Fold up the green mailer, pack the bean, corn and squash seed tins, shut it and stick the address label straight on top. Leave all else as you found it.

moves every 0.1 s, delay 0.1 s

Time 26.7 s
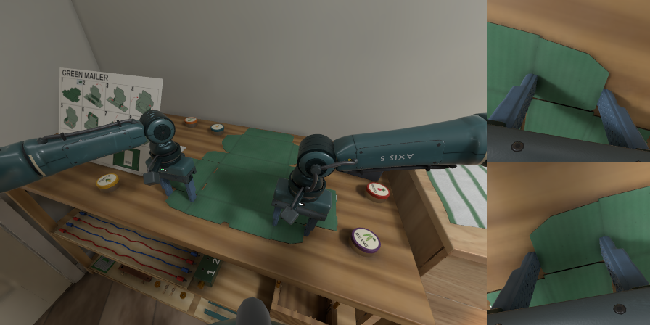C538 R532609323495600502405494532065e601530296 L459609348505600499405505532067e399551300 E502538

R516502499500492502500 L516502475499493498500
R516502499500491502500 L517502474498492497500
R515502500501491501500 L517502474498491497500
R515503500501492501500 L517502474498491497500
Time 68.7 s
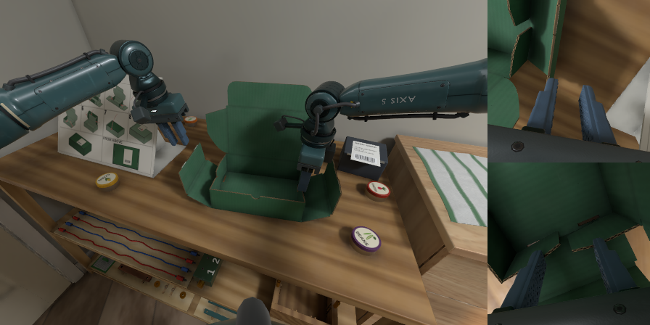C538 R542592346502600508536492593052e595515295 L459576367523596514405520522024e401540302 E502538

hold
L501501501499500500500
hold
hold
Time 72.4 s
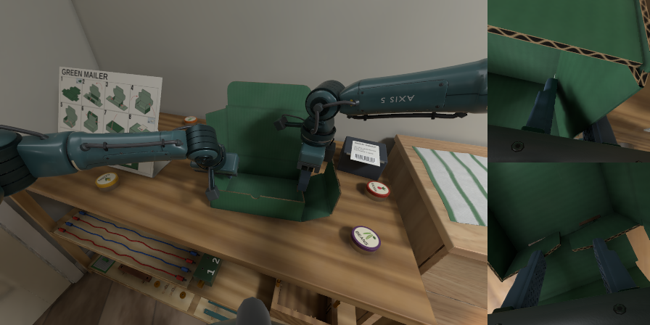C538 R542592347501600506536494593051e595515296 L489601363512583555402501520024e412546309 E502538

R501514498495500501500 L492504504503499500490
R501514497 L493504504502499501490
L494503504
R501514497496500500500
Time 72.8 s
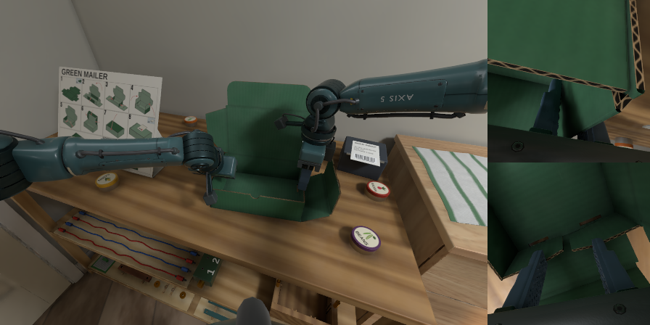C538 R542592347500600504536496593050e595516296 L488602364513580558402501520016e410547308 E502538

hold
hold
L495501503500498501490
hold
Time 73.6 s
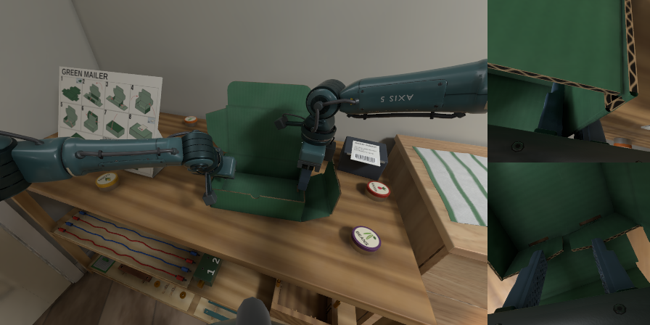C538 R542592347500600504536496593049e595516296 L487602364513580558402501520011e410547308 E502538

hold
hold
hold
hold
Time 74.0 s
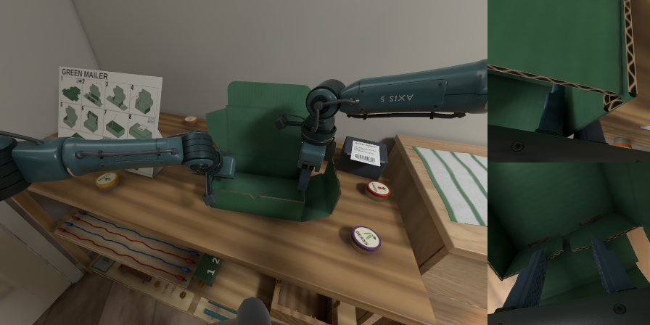C538 R542592347500600504536496593049e595516296 L487602364512580558402501520010e410547308 E502538

hold
hold
L498500503500499501496
L498500503500499501508
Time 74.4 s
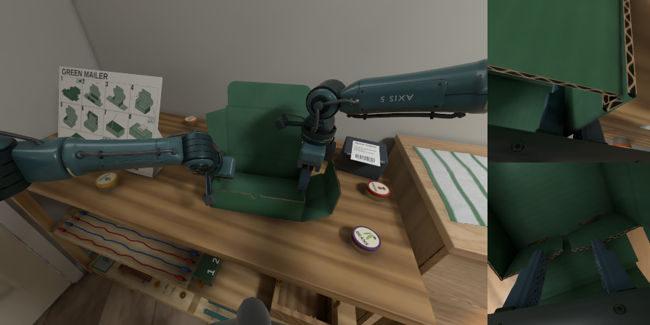C538 R542592347500600504536496593049e595516296 L487602364512581558402500520010e410547308 E502538

hold
hold
hold
hold
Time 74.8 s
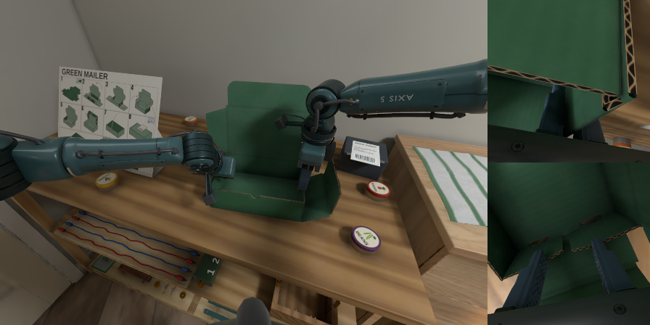C538 R542592347500600504536496593049e595516296 L487602364512581558402500520010e410547308 E502538

L498501503
L499506503
L499512503
L500516503499500501500
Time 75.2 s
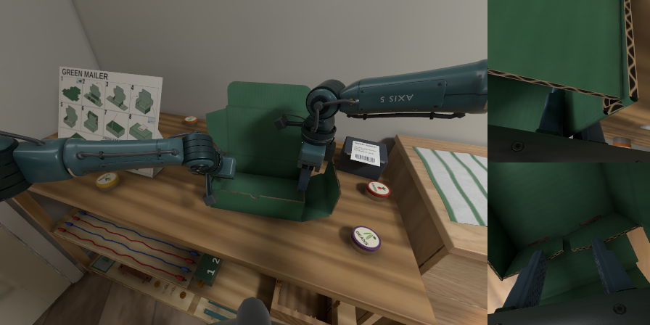C538 R542592347500600504536496593049e595516296 L487603364512580559402500520010e410548308 E502538

L500520503
L500520503
L500518503500500500500
hold
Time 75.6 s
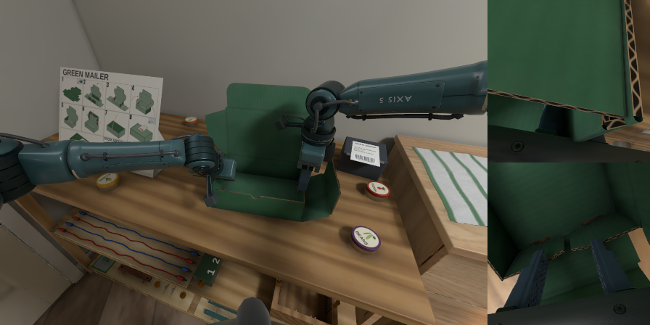C538 R542593347500600503536497593047e595516297 L487605365512581557402500520010e411549308 E502538

hold
L500508504
L500501504
R502513499 L500499504
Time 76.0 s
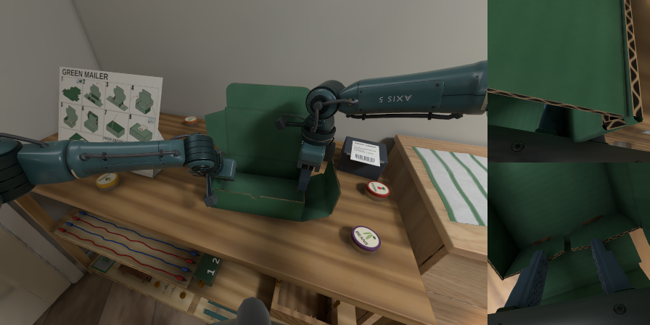C538 R542592346500600502536498593047e595516296 L487604364512581557402500520011e411549308 E502538

hold
L501501503501500500507
hold
L500505503e502498501
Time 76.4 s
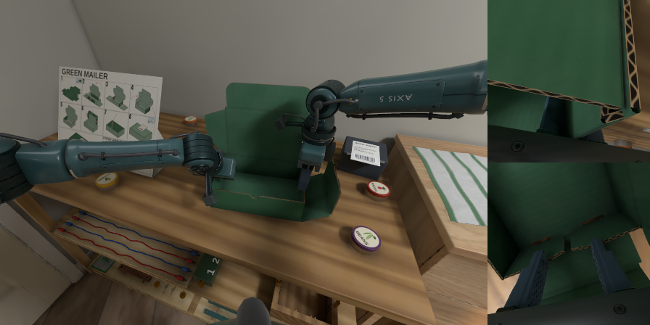C538 R542592346500600502536498593047e595516296 L487604364512581557402500520009e410549308 E502538

L500510503
L500514503
L500518503
hold
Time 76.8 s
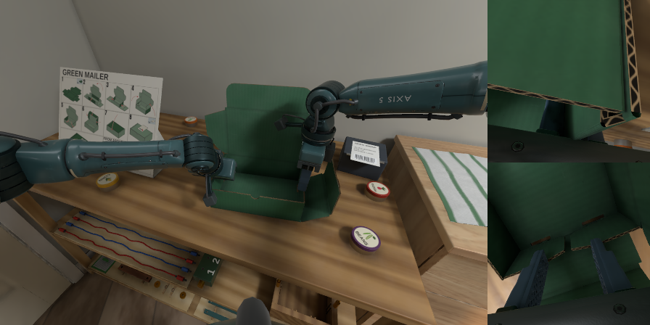C538 R542593347500600502536498593047e595517297 L487604365512581558402500520009e410548308 E502538

hold
L500516503
hold
R502511499 L500515503
R502501499 L500511503
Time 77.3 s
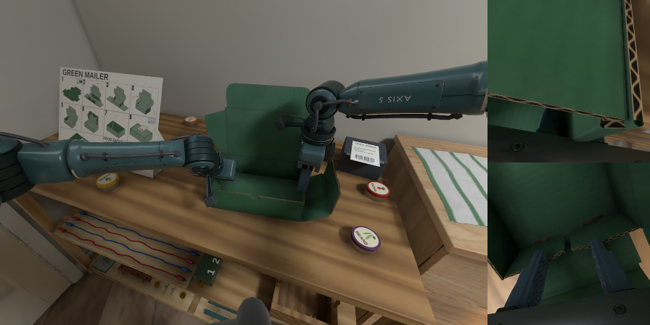C538 R542593347500600502536498593047e595517297 L487605365512581558402500520009e411548308 E502538

R502489499 L500507502
R501478499 L500506502
R500473500500496500500
R500483501500477500500e501494497
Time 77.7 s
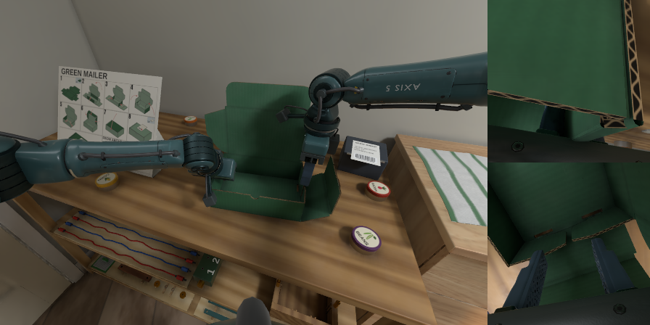C538 R543586345500600501536499593049e595514295 L487604364512581557402500520009e410548308 E502538

R500495501500457500500e501502501
R500501501500448500500e504508502
R501500502501449500500
R503488506503463501500
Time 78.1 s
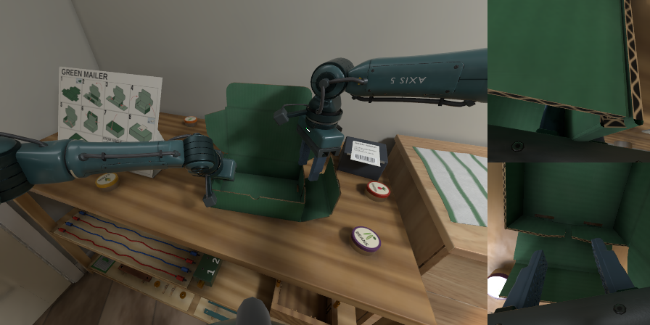C538 R543583346500600501473499596049e596515294 L487605364512581557402500520009e410548307 E502538

R508478510505477503500
R515477509506483504500
R523484505506485503500
R527492501506485503500
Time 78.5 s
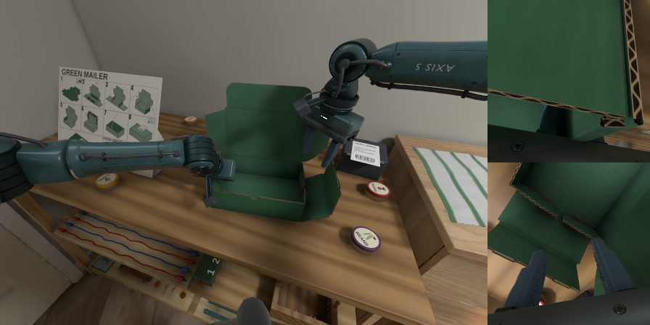C538 R548575349494600507440491580049e602516291 L487605364512581557402500520009e410548308 E502538

R530499497506484504460
R530502495506484504460e528508476
R530503495506485503460
R529506495506485503460
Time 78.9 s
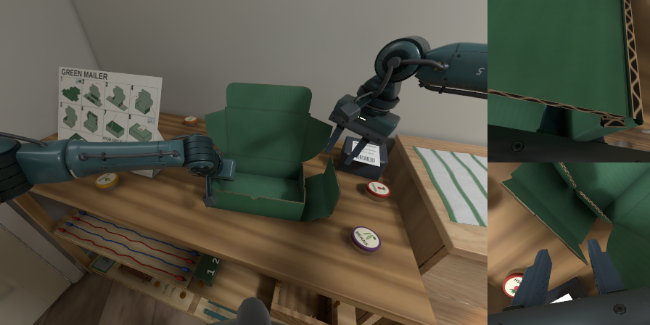C538 R561573347486598514424480561035e614519282 L487605364512581557402500520009e410548307 E502538

R526512496505484503500
R515521498505484504500
R503528500506484504500
R494531502506485503500
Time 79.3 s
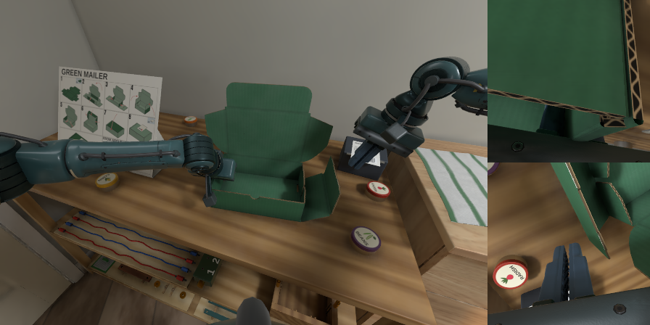C538 R569580345477596518413471539000e623526273 L487605364512581557402500520009e410548308 E502538

R489532503506485503500
R487534504505487503500
R487536503504490502500e496511509
R489532503502494501500
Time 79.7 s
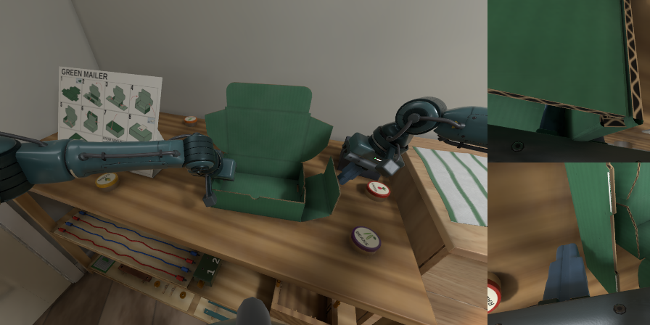C538 R564595346468593520408465517000e624533273 L487605364512581557402500520009e410548307 E502538

R492525502
R496514502
hold
hold
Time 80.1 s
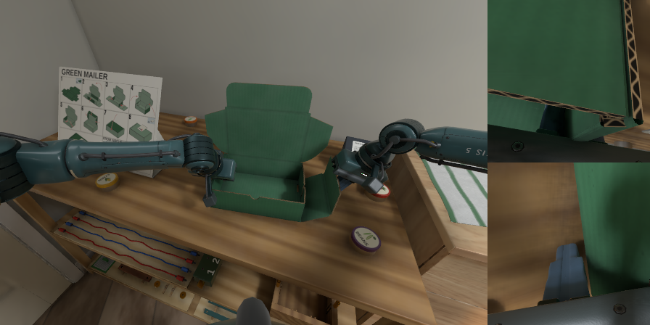C538 R562603347467592520408464513000e623536276 L487605364512581557402500520009e410548307 E502538

R500501500
L500506502501500500510
L500506502501500500504
hold
L500506502501500500497
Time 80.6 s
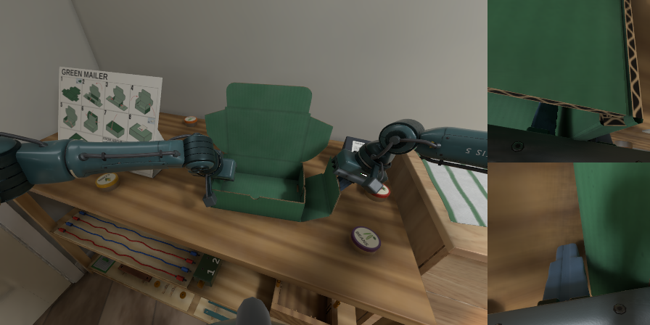C538 R562603347467592520408464514000e623536276 L487605364512581557402500521015e410548308 E502538

hold
hold
R499499501500500501513 L500506502500500500497
R496495502502500504500
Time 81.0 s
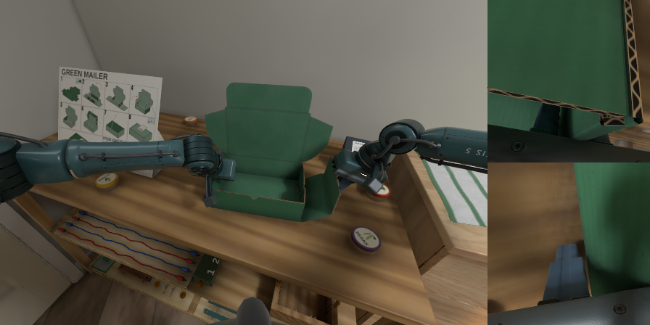C538 R561603347467592520408464514000e623536276 L487605364512581558402500521016e410548308 E502538

R493490503503499507522
R486484504504498511500 L500506502501499500497
R479479506505497514512
R479475506504497513500 L500506501501500500497
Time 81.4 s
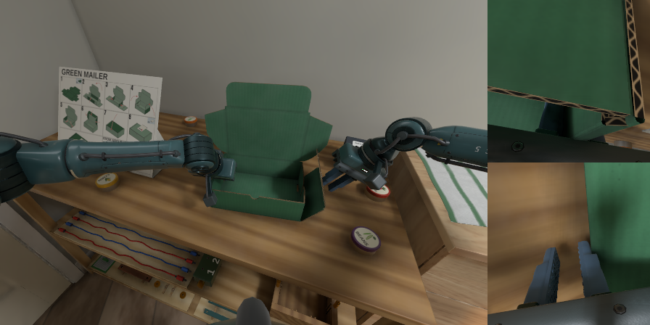C538 R557598348455586524413452510026e624537274 L487605364512581558402500520010e410548308 E502538

R481472505503498511512
R480475505501500505500
R478484505499501498512e489488514
R478497505498501492500e483484520
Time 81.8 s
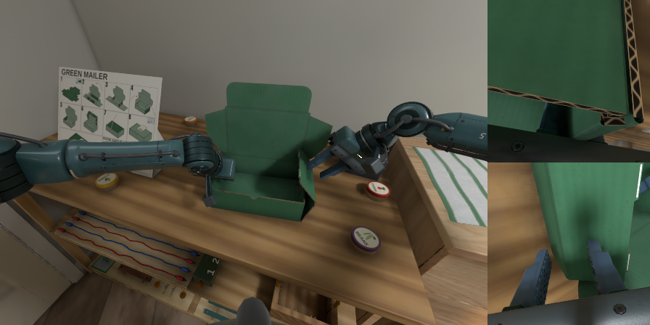C538 R548587350445580526419442506044e624537275 L487605364512581558402500520009e410548307 E502538

R481508504497502487503e479484523
R486513503498503485500e477483522
R491513502498503484500
R494513501498503483500
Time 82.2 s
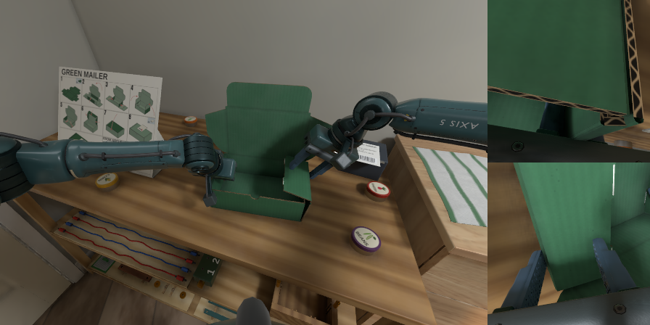C538 R540589352463589525409459511051e615530285 L487604364512581558402500520009e410548308 E502538

R495512500499503483500
R497511500499503483500
R499511500499504483500
R499511501502503486500
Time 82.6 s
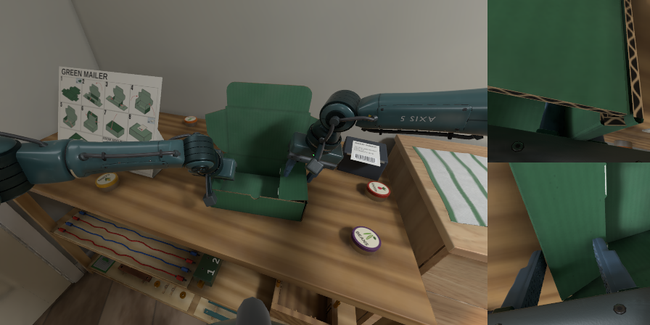C538 R539594352488596524403484516051e604524292 L487604364512581558402500520009e410548308 E502538

R500511502505502490495
R502511503508502494500
R502510503509501496494
R503509503510500496500
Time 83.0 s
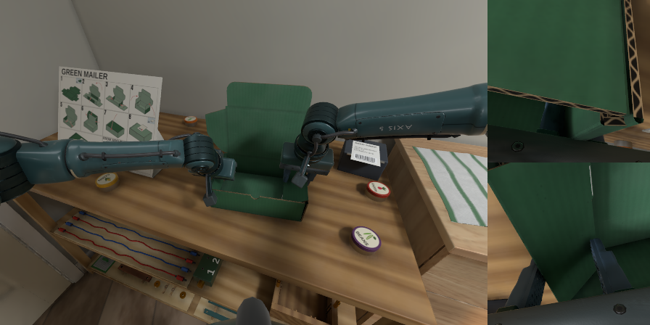C538 R539598352502594533402496519043e598521296 L487604364512581558402500520009e410548308 E502538

R503508503510500497490
R504507502510501497492
R504506502509501497492
R505505502507501497500
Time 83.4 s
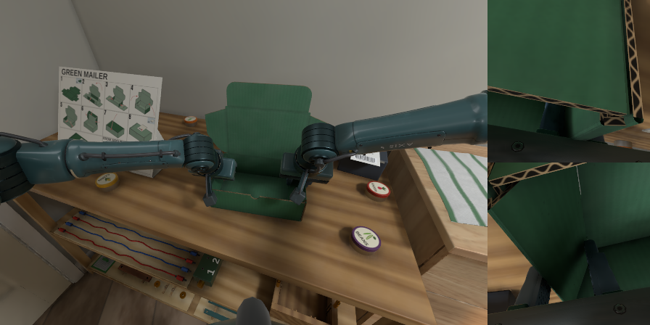C538 R540601353507588547402498519033e598521296 L487604364512581558402500520009e410548308 E502538

R506504501506501497487
R507505501505501498500
R506504501504500499490
R507504501503501499490
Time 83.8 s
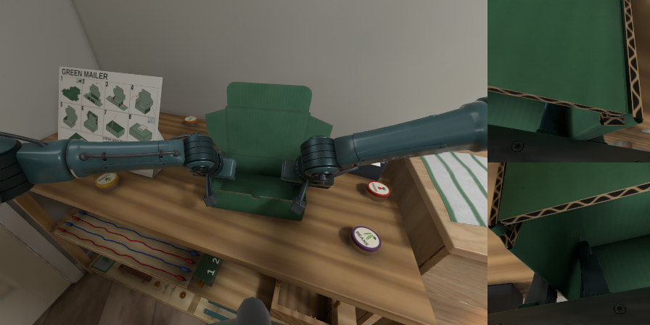C538 R542601353510583555402499519020e598521296 L487604365512581558402500520009e411548308 E502538

R507503501502501499491
R506503501
hold
hold
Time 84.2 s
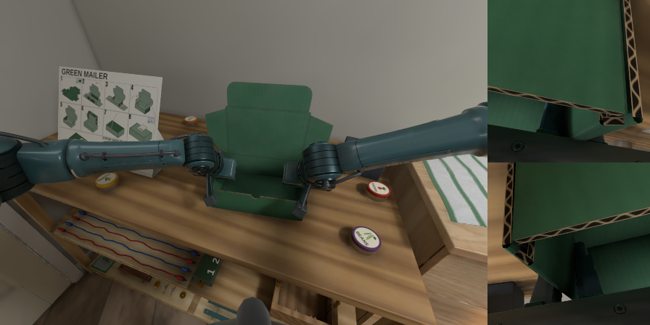C538 R543602353510581558402498519014e599522296 L487604364512581558402500520009e411548308 E502538

R504502501500501499495
hold
hold
hold
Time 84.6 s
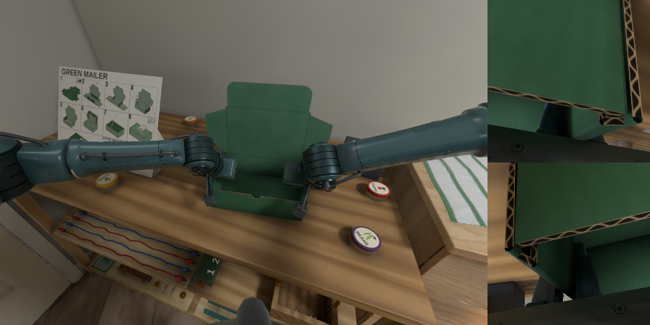C538 R543602353510581558402499519011e599522296 L487604364512581558402500520009e411548308 E502538

hold
hold
hold
hold
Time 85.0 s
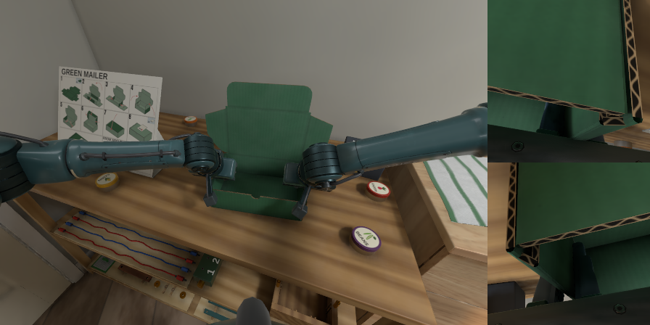C538 R543602353510581558402499519011e599522296 L487604364512581558402500520009e411548308 E502538

hold
hold
hold
R502501502499501499496
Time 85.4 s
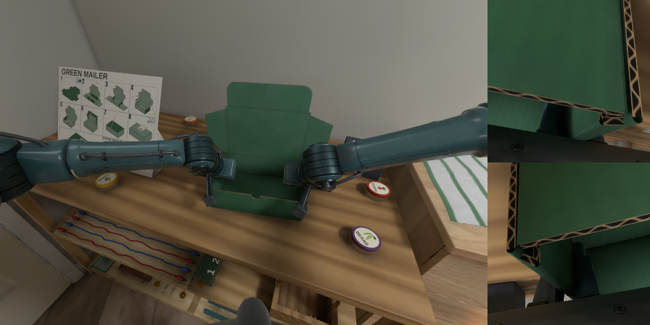C538 R543602353510581558402499519010e599522296 L487604364512581558402500520009e411548308 E502538

R502501502499500499508
hold
R502501501500501500490
R502501501500501500497
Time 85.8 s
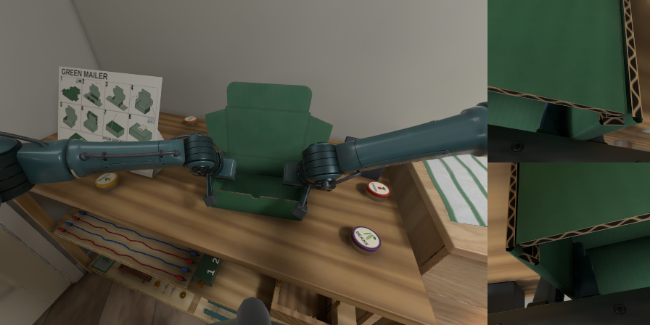C538 R543602353511581558402499519010e598522296 L487604364512581558402500520009e411548308 E502538

R502501502
R502500503
R502502503e499498500
R502506503
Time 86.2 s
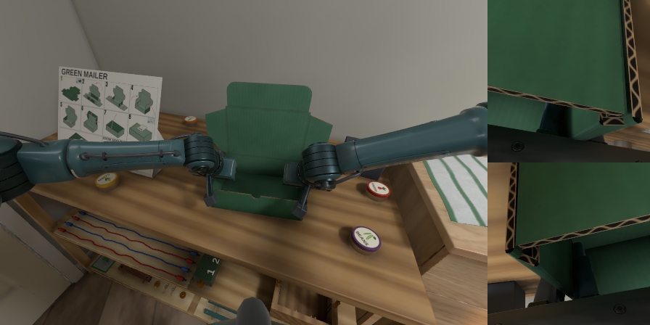C538 R543602353511581558402500519009e598522296 L487604364512581558402500520009e411548308 E502538

R502510502
R502514502499500500500
R502517502
R502519501
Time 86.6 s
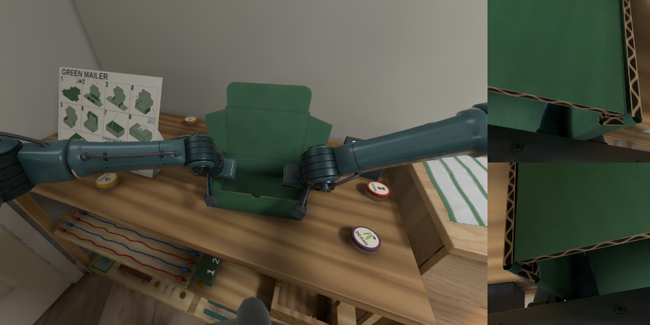C538 R543603354511580559402500519009e598522297 L487605365512581558402500520009e411548308 E502538

R502519501
hold
hold
hold
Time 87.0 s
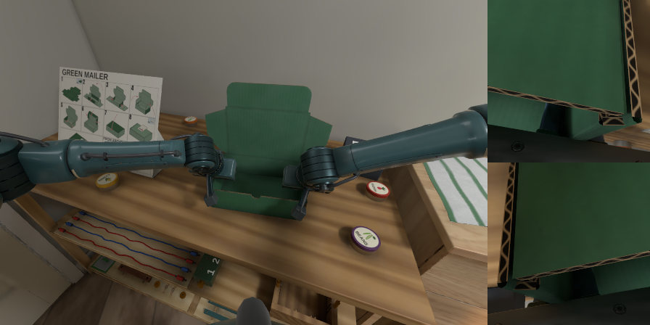C538 R543605354511581558402500519009e598523297 L487605365512581558402500520009e411548308 E502538

R502511502500500501520 L499504501500500500521
R502506502 L499502502
R502500502 L499499502
R502492502500500499500 L499494502
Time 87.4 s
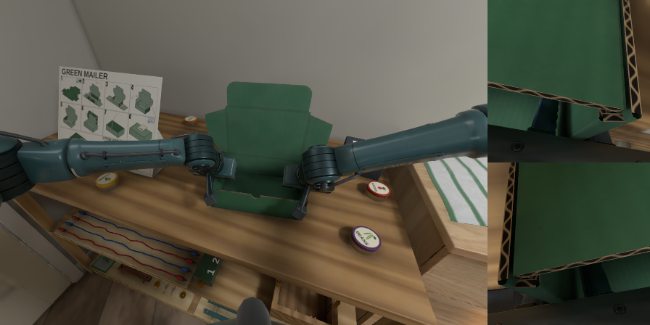C538 R543605353510582557402499519028e598523296 L487604365512581557402500520023e411548308 E502538

R500476498496500500500 L499477498496500501500
R500459492492500502500 L498460492491500502500
R506453488490500503500 L491453491489501502500
R515458488489500502540 L482459494489501502540e493475495
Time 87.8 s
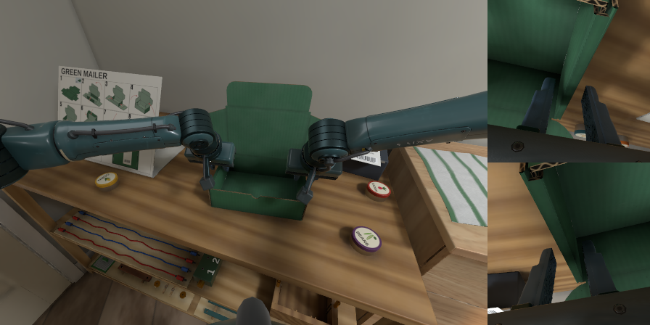C538 R544592351510586550402500520029e600517293 L486592363510586550402500520030e411543308 E502538

R527469488489500502500 L469469499489500502500e487479491
R539480488489499502500e528497473 L459480503489500502500
R545486488488499503500 L454486505488500502500
R543490488489500502500 L456490505489500502500
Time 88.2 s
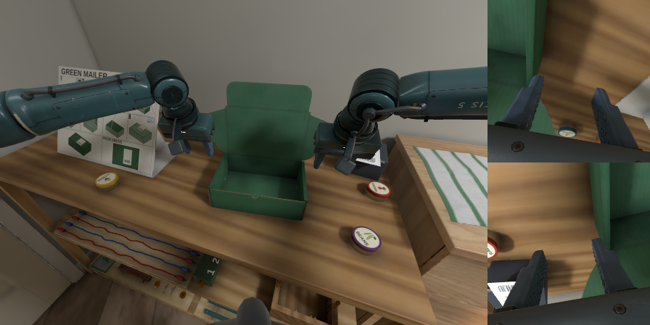C538 R558580345506594535402500519053e610513282 L471580363507593535402500520057e405535304 E502538

R527496493494500501500 L473495504494500501500
R509499498498500500500 L491499502498500501500
hold
L500501500
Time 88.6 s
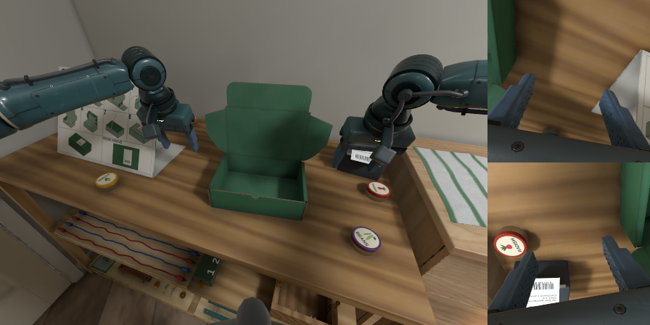C538 R567578343505596527402499519069e618515275 L461578364506596527402500520070e401534301 E502538

hold
hold
L500500499
hold
hold
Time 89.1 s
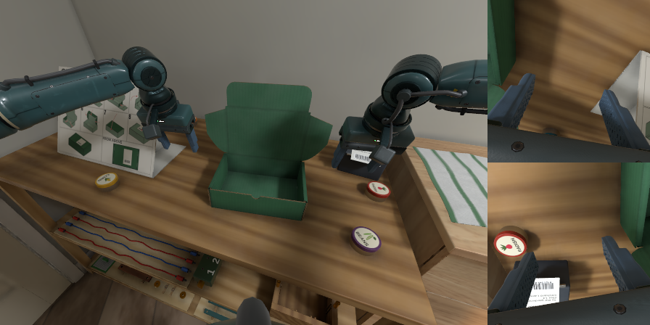C538 R567578343505596527402500519069e617515275 L461578364505596527402500520070e401534301 E502538

hold
R501505488499508500510
R501510475498515501500
R501511470498517501500
R501512470498517501500e505498491
